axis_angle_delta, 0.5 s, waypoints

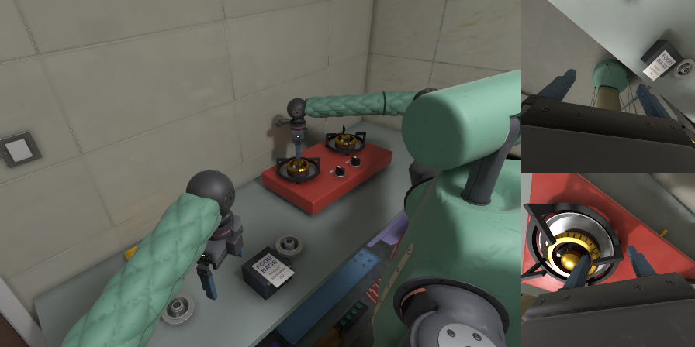R 598 -684 150, 0 0 -100, 31 -95 0, 68. L 486 145 319, 0 0 -100, 0 -100 0, 110. Base. Camera 193 521 863, 38 -75 -54, -91 -40 -7

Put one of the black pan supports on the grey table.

right position: 0.0 0.0 -0.4; gripper: 2.8
left position: 0.0 0.0 0.0
base: 0.0 0.0 0.0
